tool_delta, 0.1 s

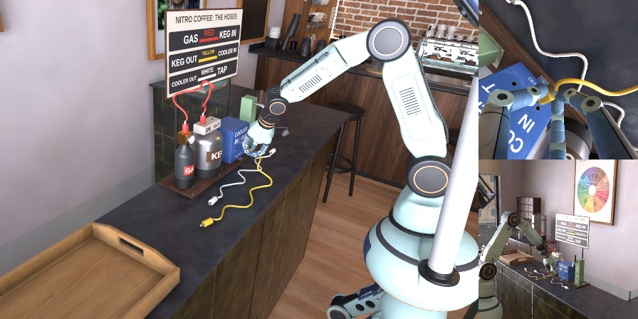R 95 548 1114, -21 91 35, -28 29 -92, 8, tips 0 -25 146, 4 1 146, -6 2 147. Base. Camera 1538, 4 46 89, 100 -9 0

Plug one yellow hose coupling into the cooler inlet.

R499501501500500500510t500515494i478488483m524488482
